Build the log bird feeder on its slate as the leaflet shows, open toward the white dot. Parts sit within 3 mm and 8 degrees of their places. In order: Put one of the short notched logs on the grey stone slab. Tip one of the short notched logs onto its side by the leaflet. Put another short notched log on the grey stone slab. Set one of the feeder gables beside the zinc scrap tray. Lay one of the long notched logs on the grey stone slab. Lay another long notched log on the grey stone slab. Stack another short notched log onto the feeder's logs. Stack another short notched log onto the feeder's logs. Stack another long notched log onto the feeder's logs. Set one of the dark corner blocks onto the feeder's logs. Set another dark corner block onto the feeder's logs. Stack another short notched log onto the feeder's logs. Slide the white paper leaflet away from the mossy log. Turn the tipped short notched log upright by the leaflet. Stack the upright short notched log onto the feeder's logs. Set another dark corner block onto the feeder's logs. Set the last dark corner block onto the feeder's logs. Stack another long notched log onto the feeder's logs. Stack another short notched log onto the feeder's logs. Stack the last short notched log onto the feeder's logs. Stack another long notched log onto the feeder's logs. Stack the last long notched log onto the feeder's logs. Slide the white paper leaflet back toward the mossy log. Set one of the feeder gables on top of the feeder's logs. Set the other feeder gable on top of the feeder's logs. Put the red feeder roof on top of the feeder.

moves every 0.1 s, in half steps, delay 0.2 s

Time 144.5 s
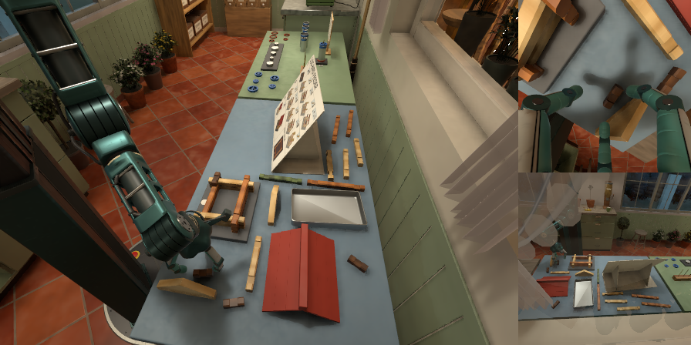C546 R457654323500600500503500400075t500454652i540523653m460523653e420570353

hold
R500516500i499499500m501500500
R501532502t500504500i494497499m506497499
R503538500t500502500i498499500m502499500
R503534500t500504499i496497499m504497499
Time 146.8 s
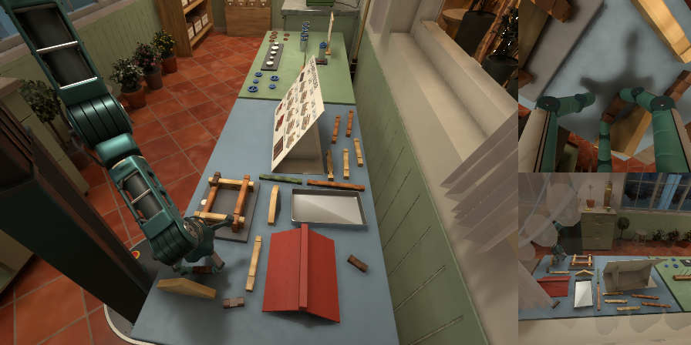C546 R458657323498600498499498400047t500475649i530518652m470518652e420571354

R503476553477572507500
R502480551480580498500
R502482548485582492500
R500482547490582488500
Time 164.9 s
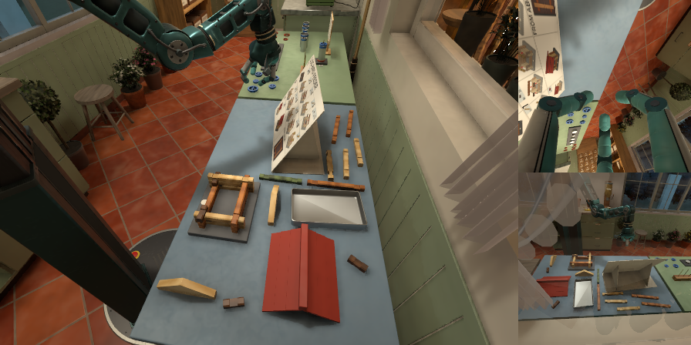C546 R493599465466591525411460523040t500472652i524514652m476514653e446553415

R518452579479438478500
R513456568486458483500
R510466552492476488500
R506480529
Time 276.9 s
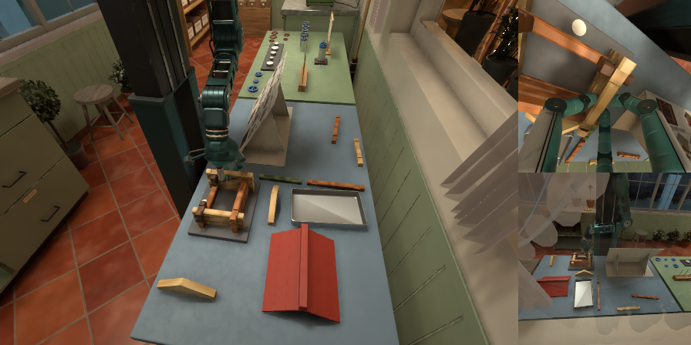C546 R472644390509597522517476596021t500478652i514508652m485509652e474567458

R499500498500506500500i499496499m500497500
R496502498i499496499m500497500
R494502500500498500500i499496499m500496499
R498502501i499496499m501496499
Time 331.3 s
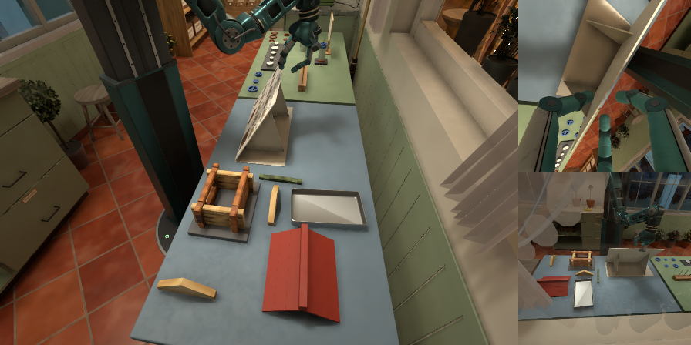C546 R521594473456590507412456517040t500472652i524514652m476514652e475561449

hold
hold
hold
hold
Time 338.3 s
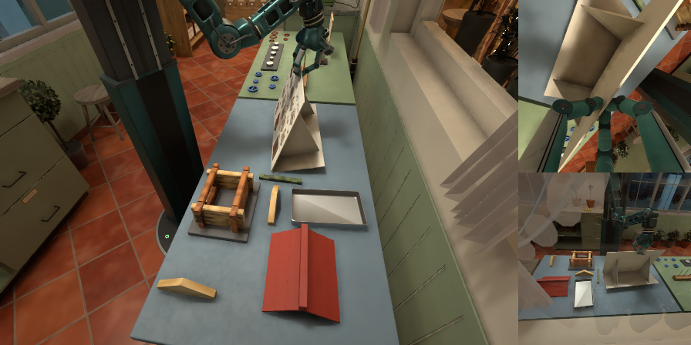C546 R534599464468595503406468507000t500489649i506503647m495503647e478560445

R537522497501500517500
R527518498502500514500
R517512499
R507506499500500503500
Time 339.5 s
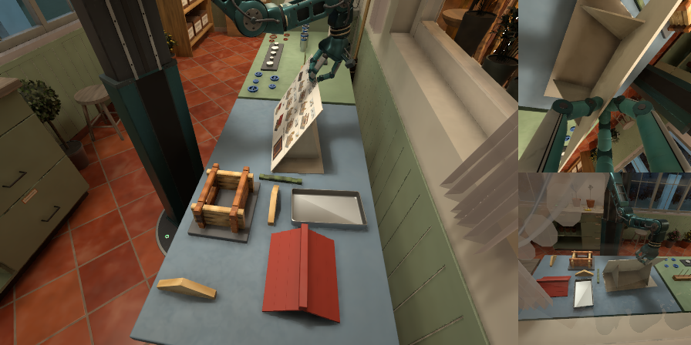C546 R544604463453588504412453507000t500489649i506503647m495503647e491550446

R500500500t500517490i483490487m518490486
Rt500507496i492496495m508496495
Rt500499500i501500500m499500500
Ri502501500m498501500
Rt500499500i502501500m498501500
Rt500499500i502501500m498501500
Rt500496500i504502500m496503500
Rt500492501i508504503m492505503
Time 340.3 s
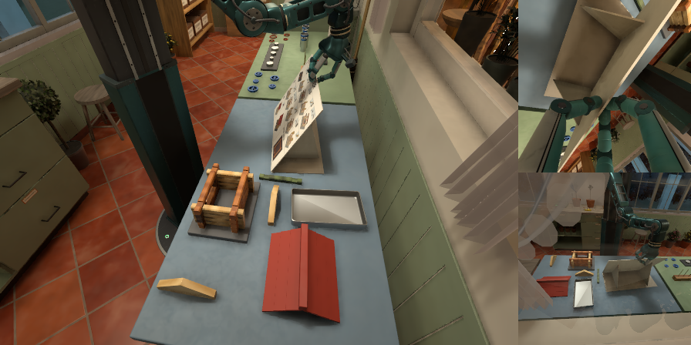C546 R544604463454588504412453507005t500486650i508505647m492505648e491550446

Rt500490502i509505504m491505504
Ri507504504m493504504
Rt500497501i506503502m494503502
R502498499t500496500i507504501m493504501
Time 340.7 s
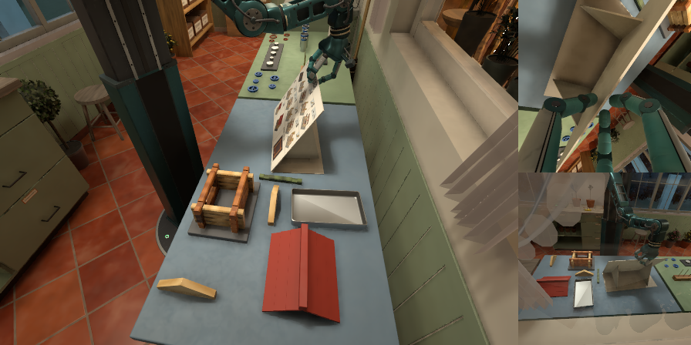C546 R544604463453588504412453507025t500476652i517510651m483510651e491550446

R504494499501500502500
R509486498t500497500
R513478500m498501500
R514472498i501501500
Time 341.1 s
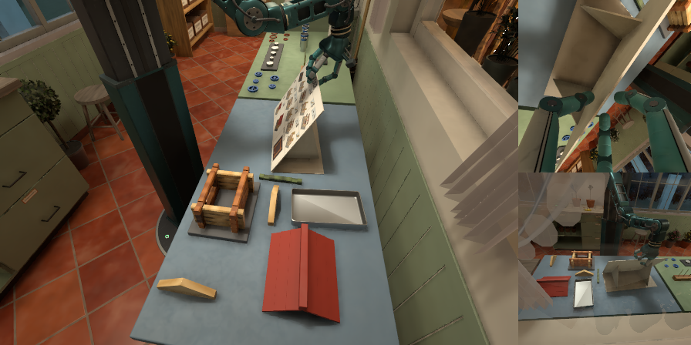C546 R545602463453588504412453506038t500472652i523513652m477513652e493549446

R514472498
R514476498
R510480499
R506488498
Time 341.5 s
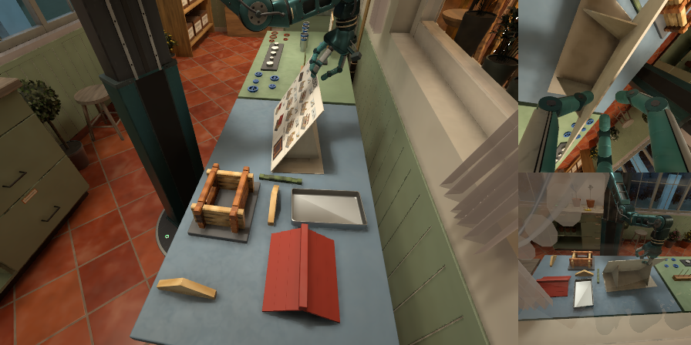C546 R548597463453588504412453507039t500472652i524514652m476514652e496545446

hold
R500500500
hold
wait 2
R495490488496510498500t500498500i502501500m498501500
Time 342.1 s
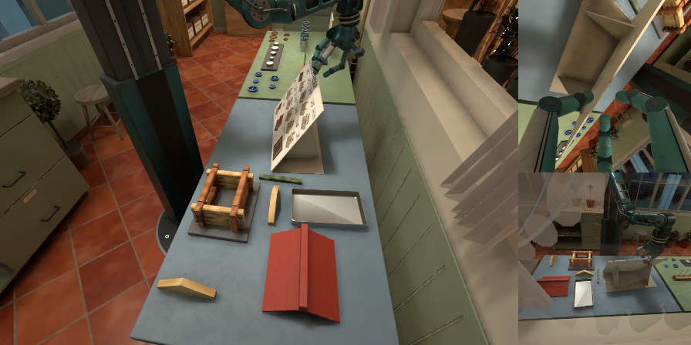C546 R549595463453588504412453507040t500472652i524514652m476514652e497544447

R491482477492524496500
R486474462492542491500
R481472453494554484500
R477474448500566479500
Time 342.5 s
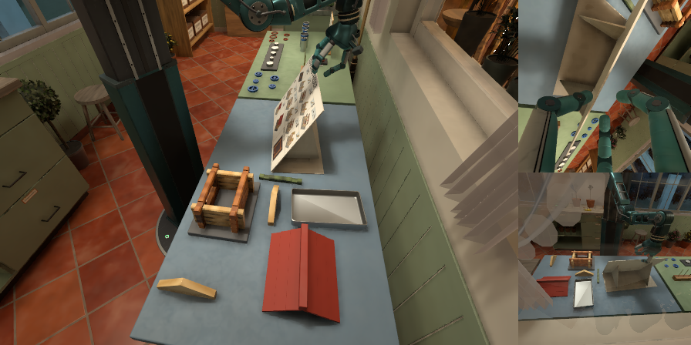C546 R547592458457590508413456523043t500470652i526515652m474515652e494548444

R477480448505574475500
R479486450509578474500
R478492456512578474500
R478498458515578477500
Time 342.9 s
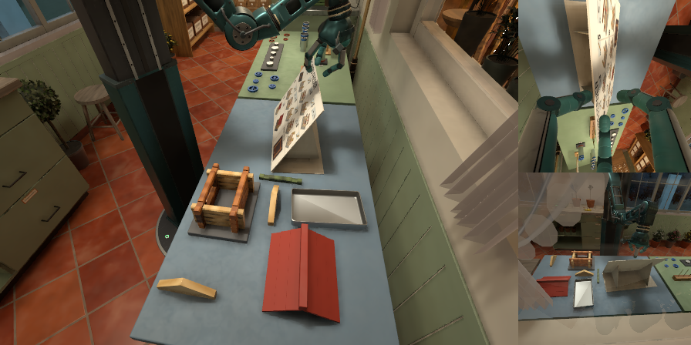C546 R544588448484595527430470564044t500470652i526515652m474515652e482558437

R479502460519578479500
R480504462520576480500
R478508461524576482500
R479512463527578485500
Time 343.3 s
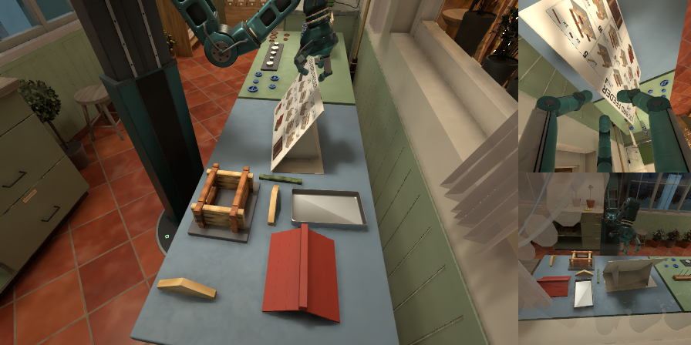C546 R540588440519590539470468590044t500470652i526515652m474515652e469566433

R480514464528578487500
R479516466529576488500
R479520466531576490500
R479522466535576491500
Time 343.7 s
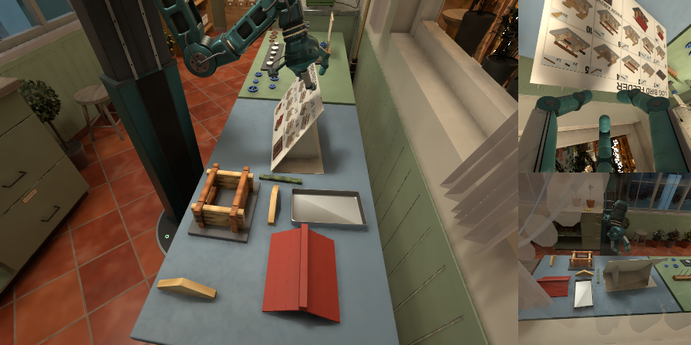C546 R537590432550579536516450585044t500470652i526515652m474515652e455571430

R479524466536576493500
R479526466536574496500
R479528466537574497500
R479528466538574499500
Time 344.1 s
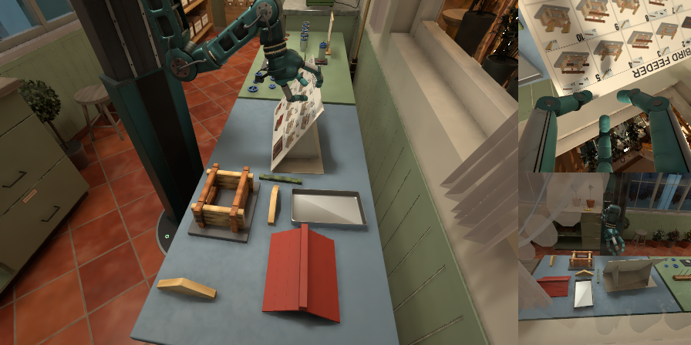C546 R533595424570568521552431550044t500470652i526515652m474515652e443573431

R479530466538574499500
R480532467540574500500
R480534467540574500500
R480534467539574503500
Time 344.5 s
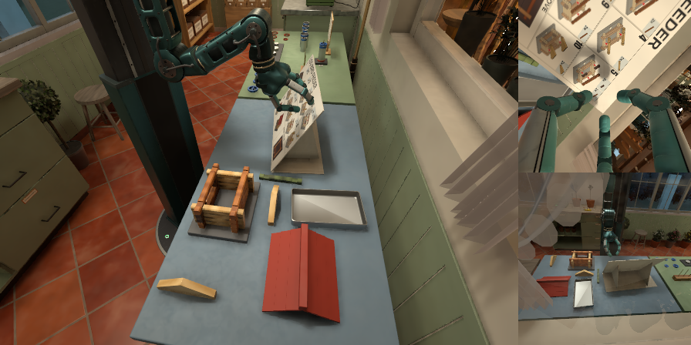C546 R528601417576564500564424496044t500470652i526515652m474515652e436573432

R480534467538574505500
R480532467538574505500
R480534467538574505500
R483534467537574503500
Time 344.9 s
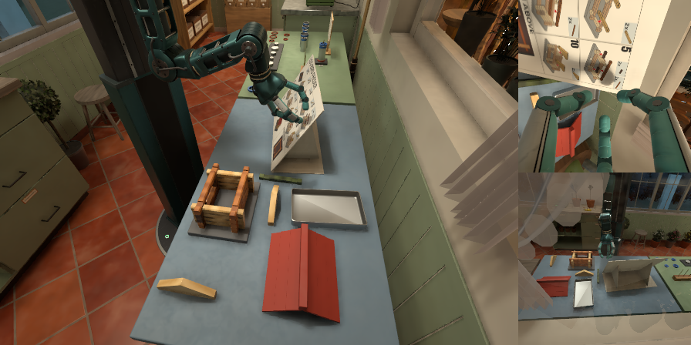C546 R524608409568570478549434444044t500470652i526515652m474515652e433573432

R483534467535576504500
R483532467534576506500
R483532467534576506500
R484534466532576504500
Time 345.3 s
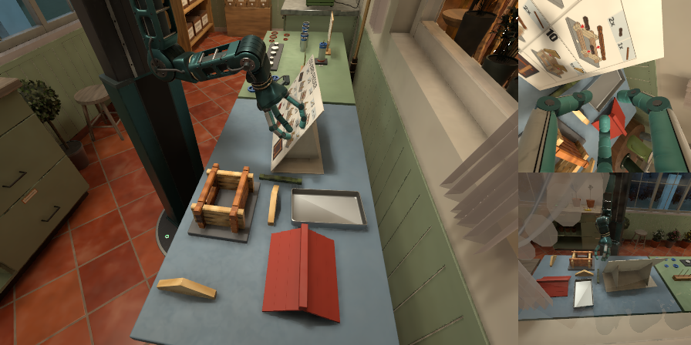C546 R520616402550579465510454412044t500470652i526515652m474515652e433573432

R484534466532576504500
R483532465531578505500
R483532465531578505500
R485534463529578504500
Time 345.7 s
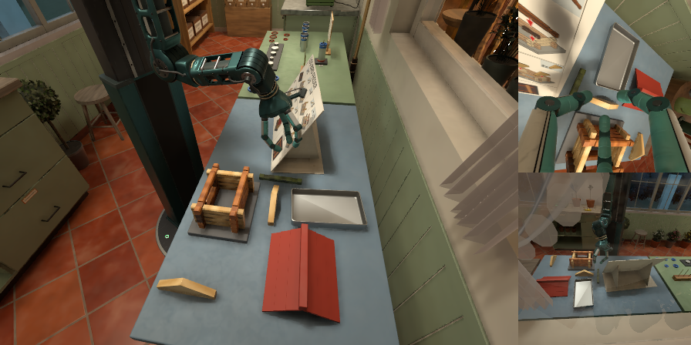C546 R516623395525590463460475412044t500470652i526515652m474515652e436573431

R483534462528578502500
R482534460528578502500
R482536460530578501500
R479538457528578499500
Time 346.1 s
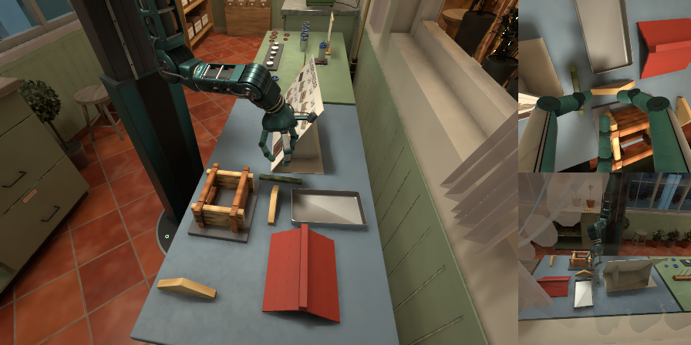C546 R512631387505597476418490444044t500470652i526515652m474515652e440573428

R478540456527576498500
R479540457522568495500
R482538460516558494500
R484530469509542495500
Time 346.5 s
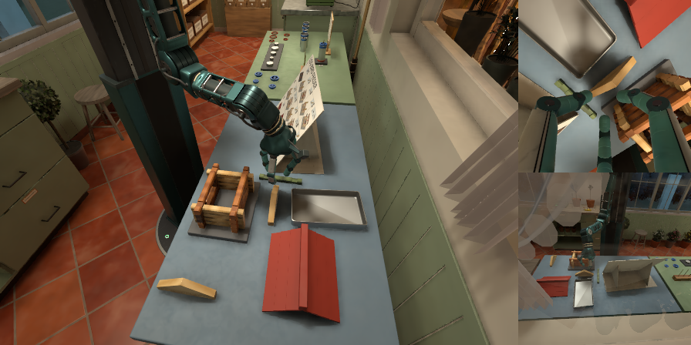C546 R507639378498600495400498494044t500470652i526515652m474515652e443573424

R488520479503528497500
R494510490499514498500
R497504497
hold
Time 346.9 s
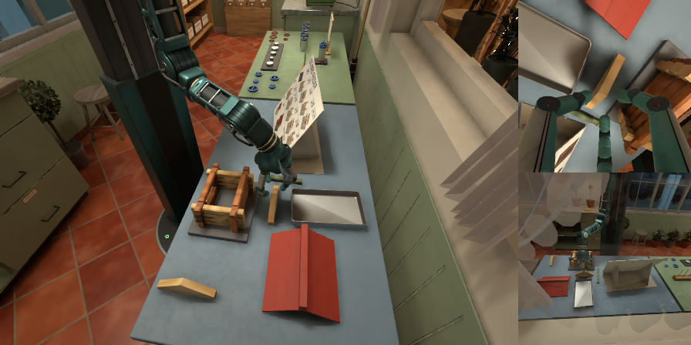C546 R505644373500600500401500517044t500470652i526515652m474515652e443573423

hold
hold
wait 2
R500518500
R500538500t500502500i498499500m502499500
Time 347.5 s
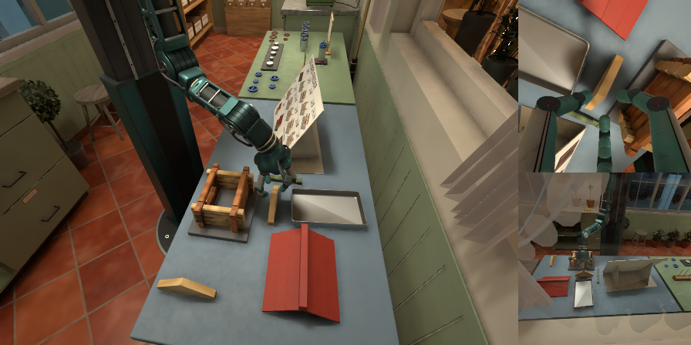C546 R505644373500600500401500517044t500470652i526515652m474515652e442573423

R500552500501502502500m503498499
R500556500t500504499i495497499m506497498
R498552501500500500500t500503500i497498500m503498500
R500540500t500504501i497498501m503498501
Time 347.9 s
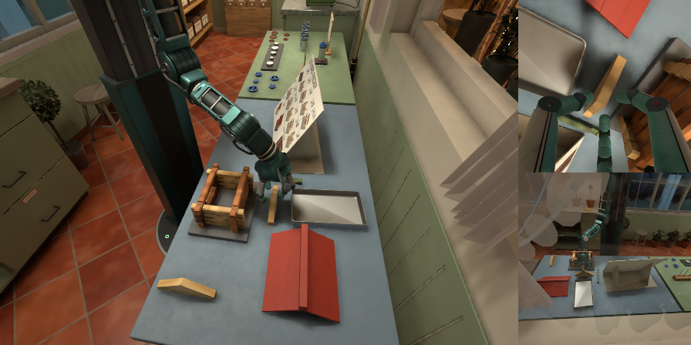C546 R505654373499600500402499518038t500472652i524514652m477513652e445572420

R500524500t500503501i497498501
R499512498t500504500i496498500m503498500
R498506501t500505500i495497500m504497500
Rt500505500i495497500m504498500
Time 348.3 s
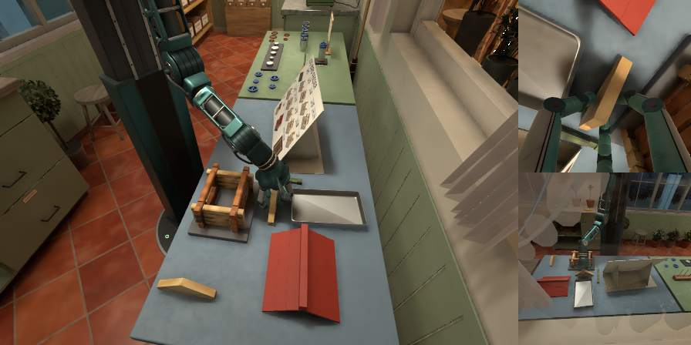C546 R505660373499600500402499518030t500477653i520511653m480512652e447571418

Rt500499500m504498500
Ri500500499m505497500
Rt500500499
Rm505497500
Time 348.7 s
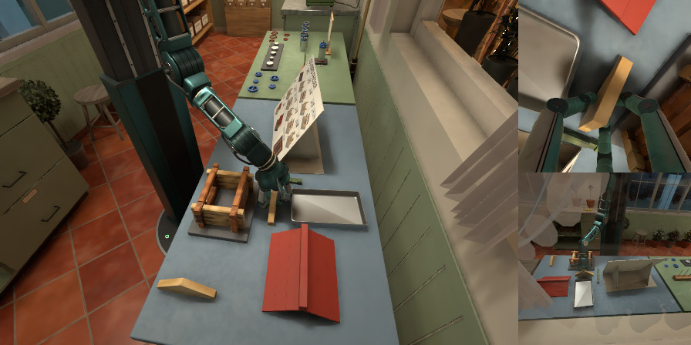C546 R504660373500600500402500518024t500477653i517510653m484509653e447571418

Rm502499499
Rt500505498i495497498m505497497
Rt500507498i493496498m507496496
hold
